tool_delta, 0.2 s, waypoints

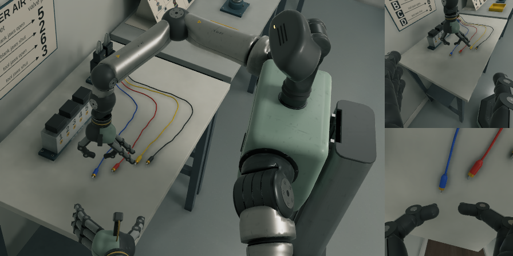R -142 1249 1080, -3 100 -9, 100 4 7, 24, tips 0 -22 129, 23 103 129, 0 20 131, -23 103 129. L -70 1013 688, -20 37 91, 97 18 14, 126, tips 0 76 145, 23 -74 147, 0 -74 147, -23 -74 147. Base. Camera 1333, 9 70 70, 99 -12 0

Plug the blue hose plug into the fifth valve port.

R510496530486505497500t500501500i500499500m500500500r500499500 L499499500 B500500500
